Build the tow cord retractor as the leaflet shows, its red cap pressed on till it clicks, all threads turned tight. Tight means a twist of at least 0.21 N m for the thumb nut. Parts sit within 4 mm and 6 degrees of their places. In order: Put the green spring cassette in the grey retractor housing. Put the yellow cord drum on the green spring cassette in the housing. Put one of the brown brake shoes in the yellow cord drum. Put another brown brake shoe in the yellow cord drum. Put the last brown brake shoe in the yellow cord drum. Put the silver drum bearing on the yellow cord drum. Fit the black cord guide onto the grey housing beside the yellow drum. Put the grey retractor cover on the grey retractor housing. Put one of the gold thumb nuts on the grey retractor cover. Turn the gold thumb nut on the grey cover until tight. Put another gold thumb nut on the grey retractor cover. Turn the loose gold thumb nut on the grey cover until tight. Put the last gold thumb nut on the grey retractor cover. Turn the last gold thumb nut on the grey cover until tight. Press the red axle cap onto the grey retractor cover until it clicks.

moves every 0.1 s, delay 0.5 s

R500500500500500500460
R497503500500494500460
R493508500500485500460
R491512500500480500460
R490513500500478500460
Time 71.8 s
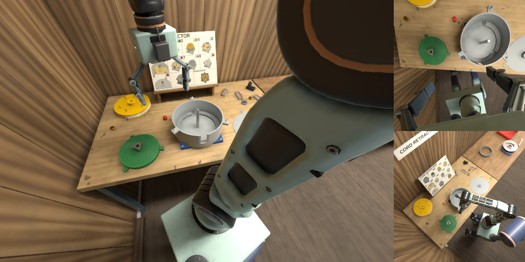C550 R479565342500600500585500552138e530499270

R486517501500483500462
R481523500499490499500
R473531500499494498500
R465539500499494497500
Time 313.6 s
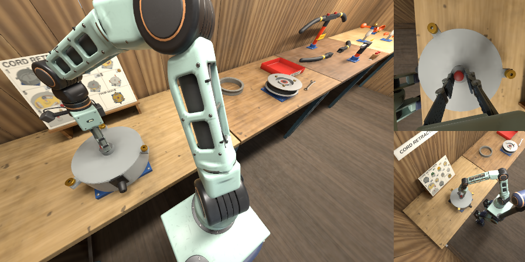C550 R411610323490599489427500568039e499510311

R501486500
R502472503500500500540
R508466514500500500540
R514468528500500500540
R520472538500500500540
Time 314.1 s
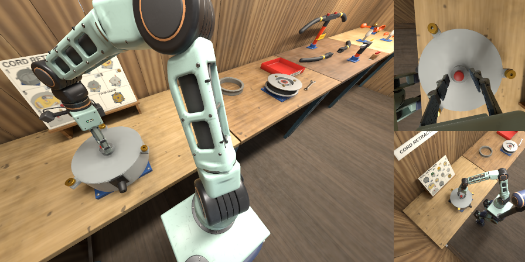C550 R411610323490599489427500568060e499510311

R522475541500500500540
R518481535500500500540
R513487526500500500532
R507493514
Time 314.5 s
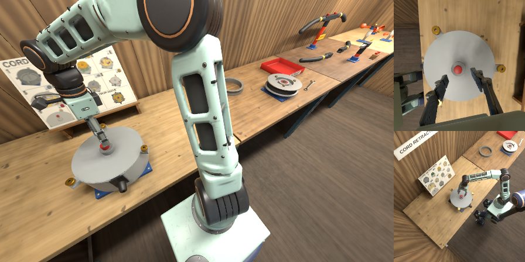C550 R413598327490599489427500568073e501508309

hold
hold
hold
hold
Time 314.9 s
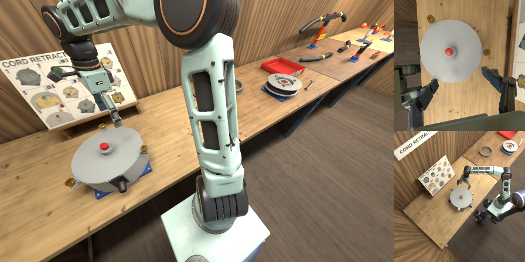C550 R421588343489599489427499568127e506508310

hold
hold
hold
hold
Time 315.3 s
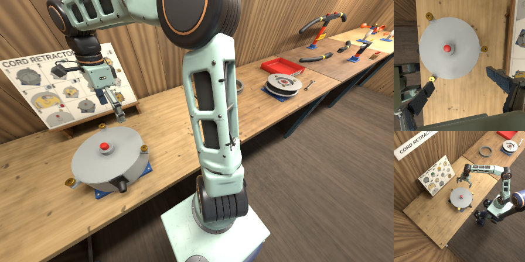C550 R422587345489599489427499568138e507508311

hold
hold
hold
hold
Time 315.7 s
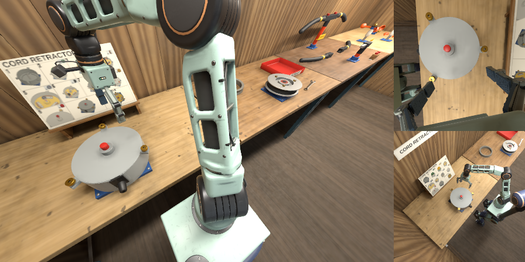C550 R422587345489599489427499568138e507508311

hold
hold
hold
hold
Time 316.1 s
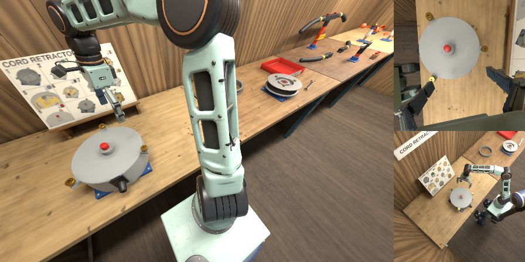C550 R422587345489599489427499568138e507508310

done
